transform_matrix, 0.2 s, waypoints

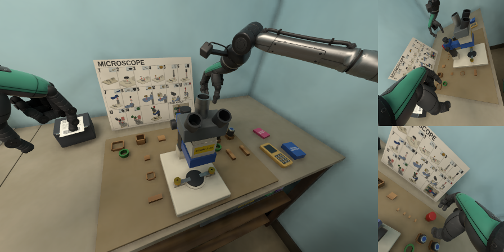R 636 -228 213, 0 0 -100, 99 16 0, 54, tips 15 12 124, 24 81 125, 6 81 125, -10 40 66, -21 39 60. L 430 162 262, 0 1 -100, -66 75 0, 34, tips 15 -13 124, 15 -80 126, 6 -44 74, -10 -40 66, -21 -39 59. Base. Head -14 26. Camera 182 -23 442, 76 -22 -61, -24 -97 5
right matrix: -0.162 0.987 -0.002 0.636 0.987 0.162 -0.004 -0.228 -0.004 -0.002 -1.000 0.213; gripper: 0.054; thumb: 0.015 0.012 0.124; index: 0.024 0.081 0.125; middle: 0.006 0.081 0.125; ring: -0.010 0.040 0.066; little: -0.021 0.039 0.060
left matrix: -0.748 -0.664 0.004 0.430 -0.664 0.748 0.009 0.162 -0.009 0.004 -1.000 0.262; gripper: 0.034; thumb: 0.015 -0.013 0.124; index: 0.015 -0.080 0.126; middle: 0.006 -0.044 0.074; ring: -0.010 -0.040 0.066; little: -0.021 -0.039 0.059
base: 0.000 0.000 0.000
head: -0.250 0.452

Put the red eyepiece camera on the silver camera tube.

right matrix: -0.322 0.947 -0.002 0.670 0.947 0.322 -0.004 -0.243 -0.003 -0.003 -1.000 0.162; ring: -0.010 0.040 0.065; little: -0.021 0.039 0.059
left index: 0.015 -0.081 0.126
head: -0.249 0.453
